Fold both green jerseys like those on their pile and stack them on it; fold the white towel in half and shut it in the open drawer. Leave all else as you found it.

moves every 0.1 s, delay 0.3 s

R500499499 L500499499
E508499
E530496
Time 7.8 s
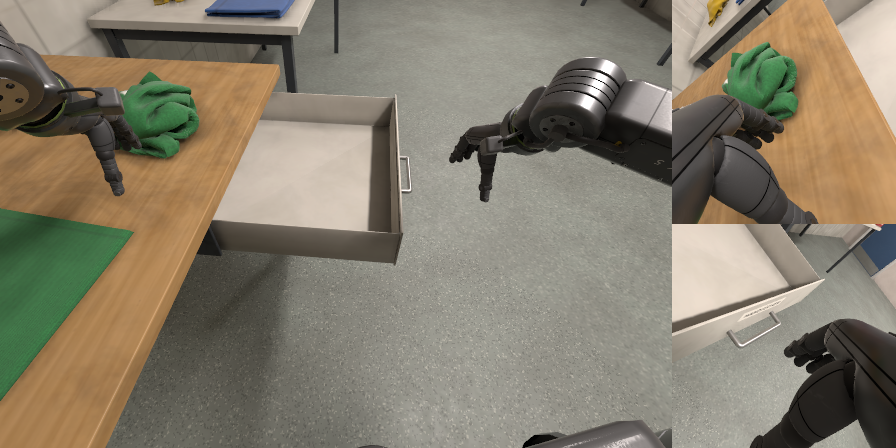C548 R558589358500600500477500597080t513490603i518589604m503590605r489590602l476588586e622553288 L431571342500600500523500403081t513510603i518411604m503410605r489410602l476412586e388526260 E487549

E561492
E594488
E621484
E638482
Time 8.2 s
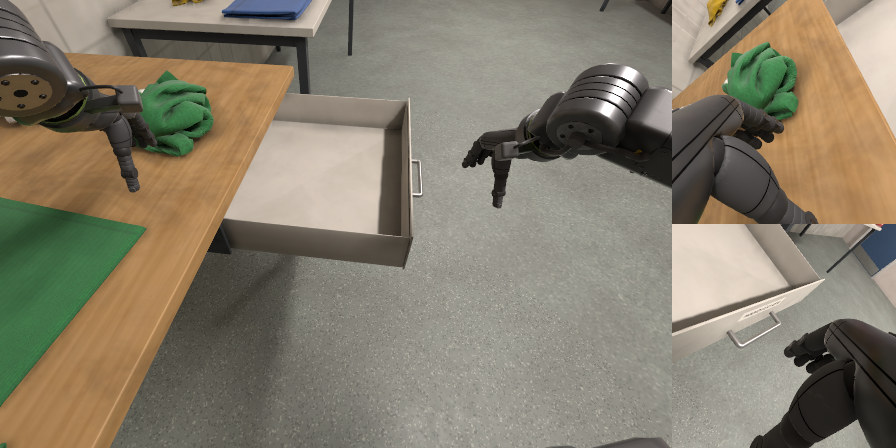C547 R571590352500600500488500599080t513490603i518589604m503590605r489590602l476588586e627553274 L443571349500600500512500401081t513510603i518411604m503410605r489410602l476412586e391526272 E494548

L499500499 E645481
E640482
E623484
E596488
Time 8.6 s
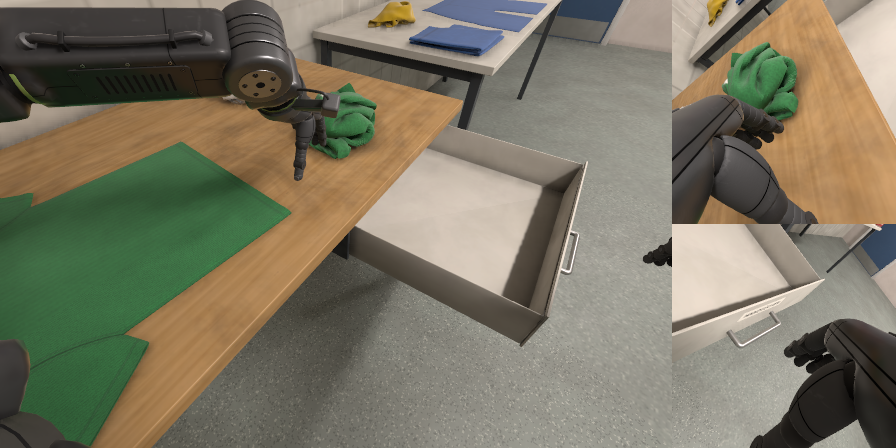C543 R623591297500600500543500590080t513490603i518589604m503590605r489590602l476588586e629555202 L513573363500600500457500410081t513510603i518411604m503410605r489410602l476412586e428527326 E526544

E561492
hold
hold
hold
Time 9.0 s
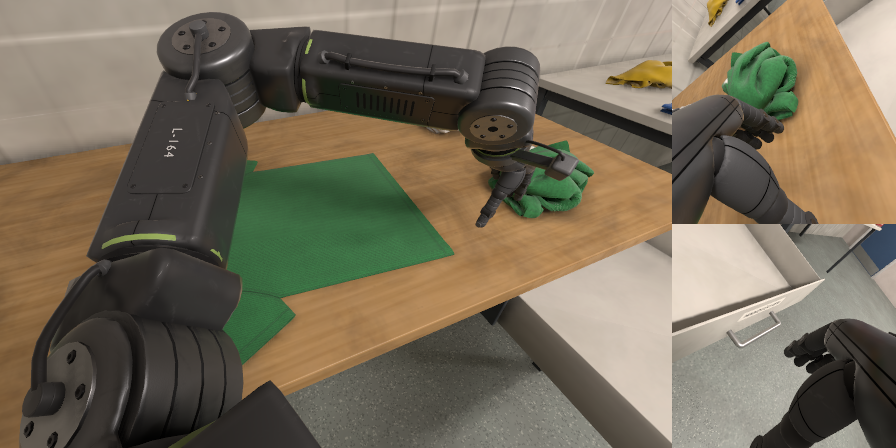C540 R639592237500600500579500562080t513490603i518589604m503590605r489590602l476588586e602556149 L570574345500600500421500438081t513510603i518411604m503410605r489410602l476412586e477528349 E553540

hold
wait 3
E513498
E539494
E571489
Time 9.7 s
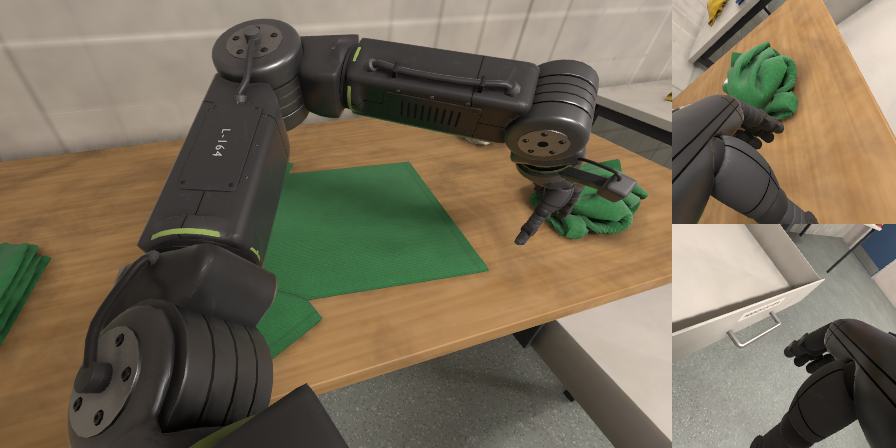C539 R639592231500600500581500559080t513490603i518589604m503590605r489590602l476588586e598556145 L575574342500600500419500441081t513510603i518411604m503410605r489410602l476412586e482528350 E555540

E594485
E599484
E583487
E552492
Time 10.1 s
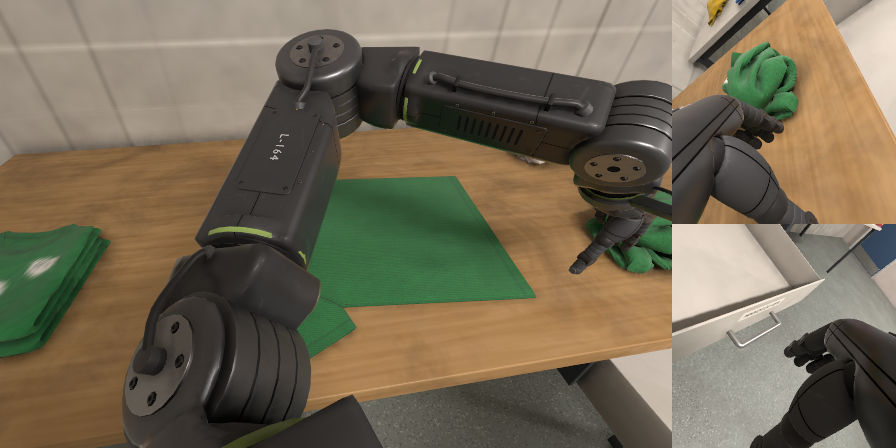C538 R636592206500600500591500542080t513490603i518589604m503590605r489590602l476588586e580556129 L594574327500600500409500458081t513510603i518411604m503410605r489410602l476412586e504529352 E566538

hold
hold
hold
hold
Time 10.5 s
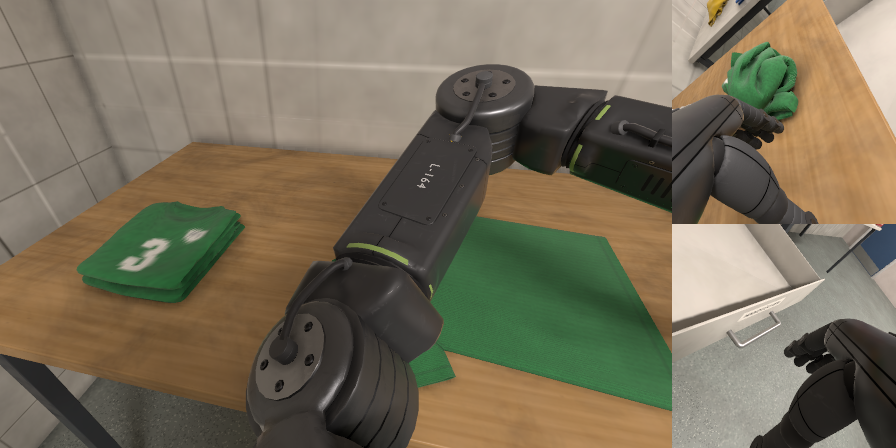C535 R619593163500600500600500510080t513490603i518589604m503590605r489590602l476588586e541557109 L620575291500600500400500490081t513510603i518411604m503410605r489410602l476412586e544530345 E585535

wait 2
L499499500
R499496500e501497500 L499496500e501497499
R499491500e501492500 L499491500e501492500
R499485500e501486500 L499485500e501486500
R499480501e501480500 L499480501e501480500
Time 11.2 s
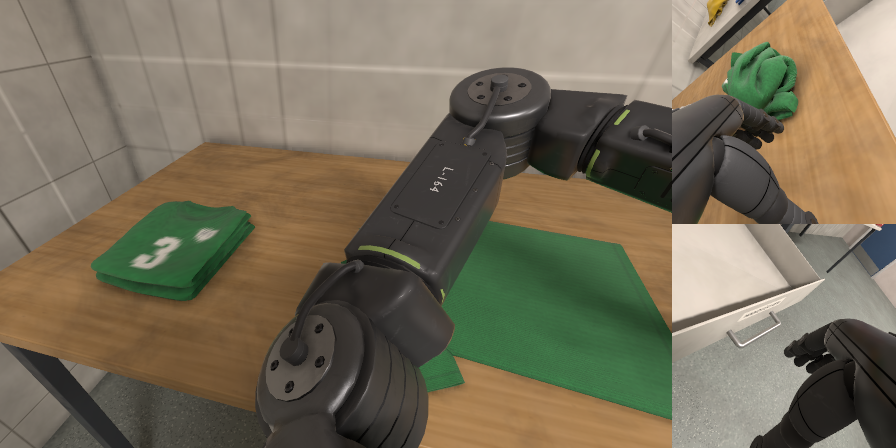C534 R619593161500600500600500509080t513490603i518589604m503590605r489590602l476588586e539557108 L620575290500600500400500491081t513510603i518411604m503410605r489410602l476412586e545530344 E586535

R499474501e501475500 L499474501e500475499
R499468501e502474501 L499469500e500473499
R499468500e502474501 L499468500e500473499
R499471500e501474501 L499471500e501474499
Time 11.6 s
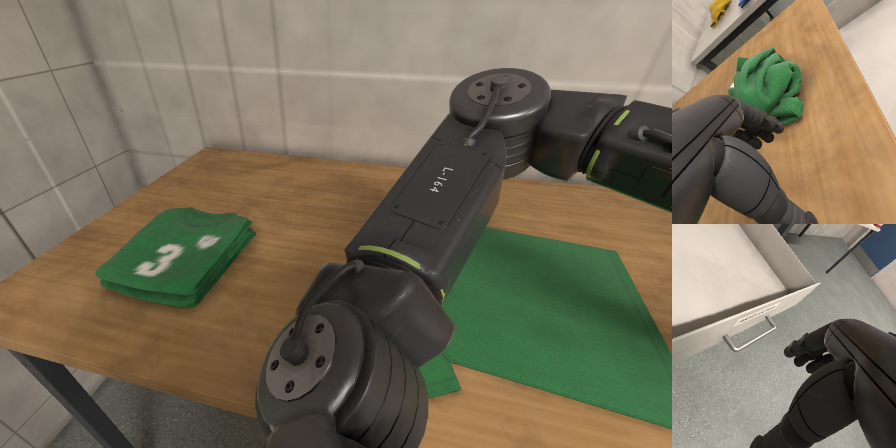C534 R618593162500600500600500509080t513490603i518589604m503590605r489590602l476588586e539557109 L620575290500600500400500491081t513510603i518411604m503410605r489410602l476412586e545530344 E586535

R499473500e501474500 L499473500e501475500
R499473500e501474500 L499474500e501474500
R499473500e501473500 L499473501e501473500
R499471500e501472500 L499471501e500472500
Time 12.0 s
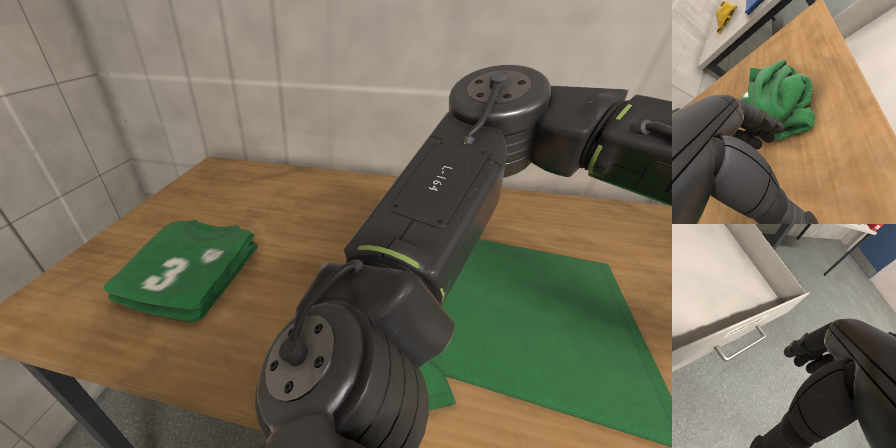C534 R619592162500600500600500509080t513490603i518589604m503590605r489590602l476588586e540558109 L620573290500600500400500491081t513510603i518411604m503410605r489410602l476412586e545530344 E586535

R499472501e501472500 L499472501e500473500
R499472501e501474501 L499473500e501474499
R499474501e501475500 L499475500e501475499
R499476500e501476500 L499476500e501476500
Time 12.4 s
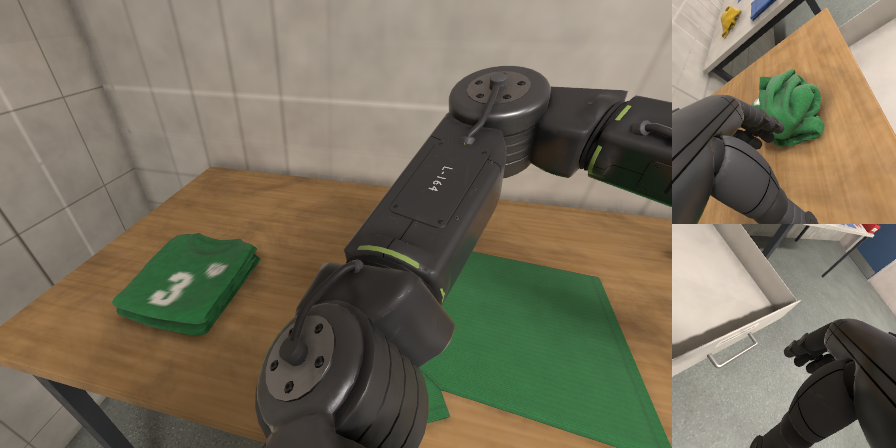C534 R619592161500600500600500509080t513490603i518589604m503590605r489590602l476588586e539557109 L620573290500600500400500491081t513510603i518411604m503410605r489410602l476412586e545529344 E586535

R499474500e501475500 L499474500e501475500
R499473500e501474500 L498473500e501474500
R499472500e501473500 L498472501e500473500
R499472500e501473500 L499473501e500473499
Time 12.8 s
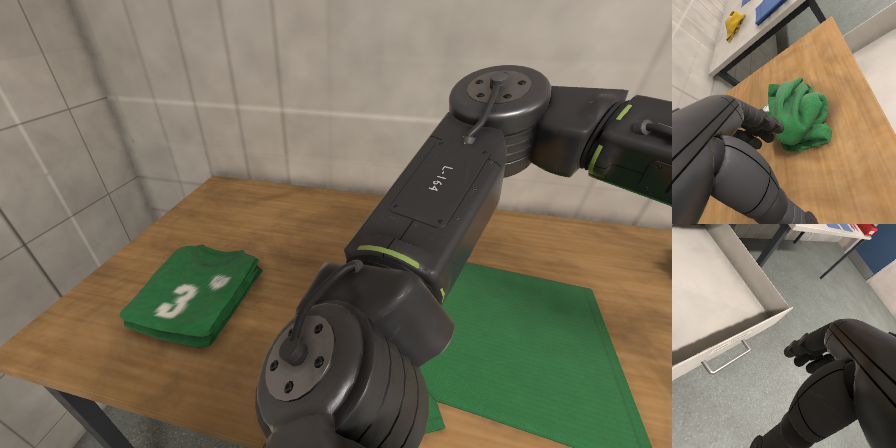C534 R618592162500600500600500509080t513490603i518589604m503590605r489590602l476588586e539557109 L620574290500600500400500491081t513510603i518411604m503410605r489410602l476412586e545529344 E586535

R499474500e501475500 L499475501e501475499
R499475501e501475500 L499475500e501475499
R499476501e501476500 L499475500e501476500
R499476501e501475500 L499476500e501476500
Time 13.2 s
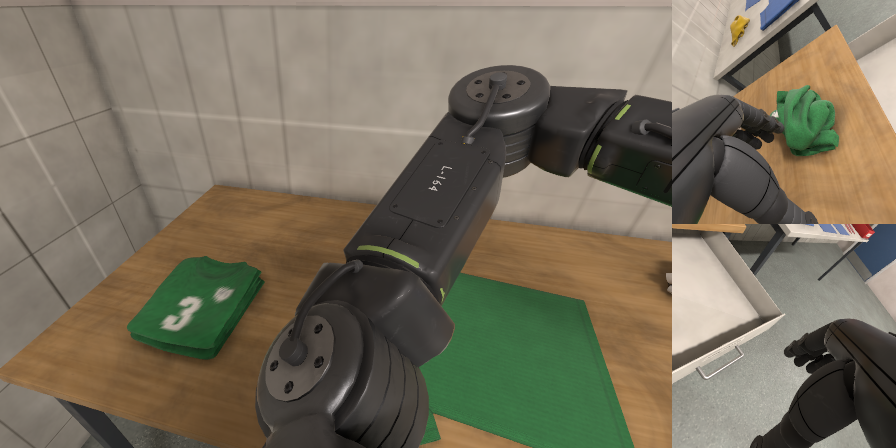C534 R619591161500600500600500509080t513490603i518589604m503590605r489590602l476588586e539557109 L620573290500600500400500491081t513510603i518411604m503410605r489410602l476412586e545529344 E586535

R499479500e501476500 L499479500e501477500
R499484500e500480500 L499484500e501481500
R499490500 Le501488500
hold
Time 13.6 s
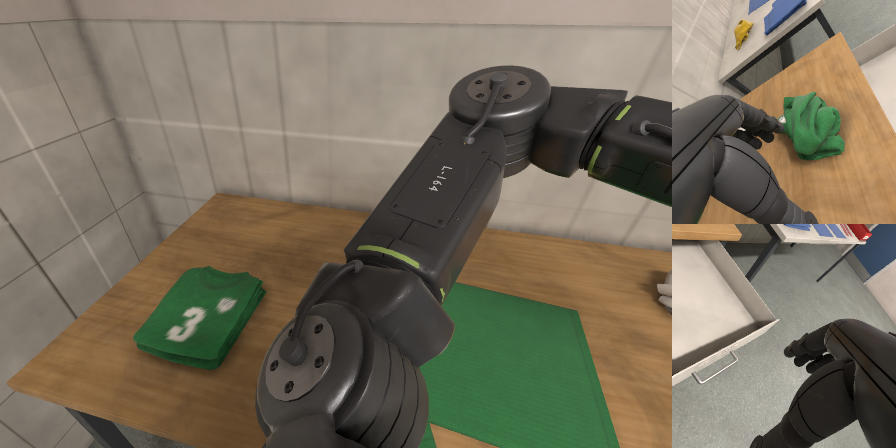C534 R619592162500600500600500509080t513490603i518589604m503590605r489590602l476588586e539557109 L620574290500600500400500491081t513510603i518411604m503410605r489410602l476412586e545529344 E586535

hold
hold
hold
L498498501 E491503
